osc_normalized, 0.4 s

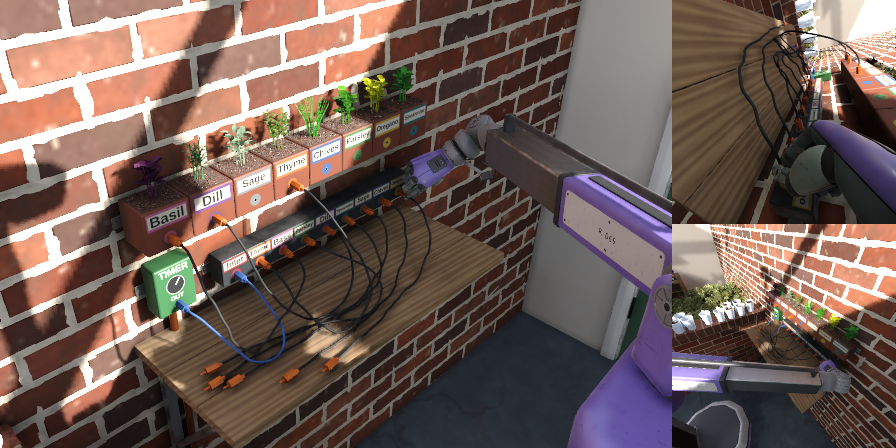R 801 -351 90, 60 -6 -80, 11 99 0, 0, tips 19 48 121, 17 65 122, 6 36 81, -8 29 66, -17 31 57. Base. Camera -27 817 878, 58 -62 -53, -73 -68 0

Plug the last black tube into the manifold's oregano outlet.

[0.012, -0.017, 0.005, 0.000, 0.000, 0.000, 1.00, 0.000, 0.000, 0.000, 0.000, 0.000, 0.000, 0.003, -0.003, -0.023, 0.000, 0.000, 0.000, 0.000, 0.000, 0.000, 0.000, 0.000, 0.000]
